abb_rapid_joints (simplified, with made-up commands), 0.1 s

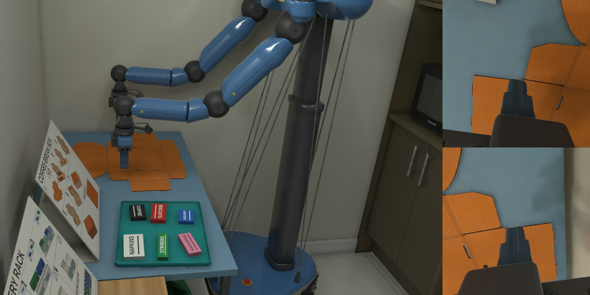R joints 4 34 59 0 -92 -4, 629 -257 874, 0 0 -100, 0 -100 0, 0. L joints -5 33 59 0 -93 5, 627 164 875, 0 0 -100, 0 -100 0, 0. Torso joints 740. Base. Camera 703 1742 1648, -24 -88 -40, -97 23 9
T_ROB_R: MoveAbsJ [4.3,33.7,58.5,0.0,-92.3,-4.3], v10, fine, tool0;
T_ROB_R: g_MoveTo 0.0;
T_ROB_L: MoveAbsJ [-5.4,33.4,59.1,0.0,-92.6,5.5], v10, fine, tool0;
T_ROB_L: g_MoveTo 0.0;
Set_torso [740.0];
Set_base [0.0,0.0,0.0];

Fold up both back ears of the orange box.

T_ROB_R: MoveAbsJ [4.3,33.5,59.0,0.0,-92.6,-4.3], v50, fine, tool0;
T_ROB_L: MoveAbsJ [-5.4,33.2,59.6,0.0,-92.9,5.5], v50, fine, tool0;
T_ROB_L: g_MoveTo 0.2;
Set_torso [735.0];
Set_base [0.0,0.1,0.0];
